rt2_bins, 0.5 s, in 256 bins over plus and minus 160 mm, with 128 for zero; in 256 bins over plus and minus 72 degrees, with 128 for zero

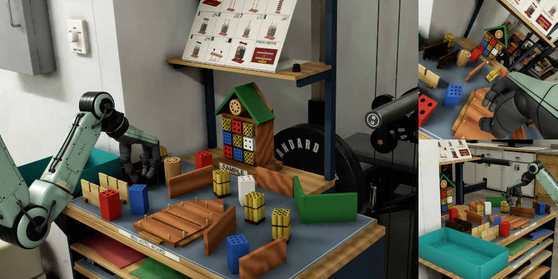R 558 170 884, 0 -1 -100, 99 14 0, 23, tips 19 36 148, 31 77 150, 8 77 150, -14 48 80. Base. Camera -96 -1188 1473, 52 79 -32, 82 -56 -6

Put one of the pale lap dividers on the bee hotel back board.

0 109 231 101 128 128 131 204 128 128 128 128 128 128 128 128 128 128 128 128 128 128 128
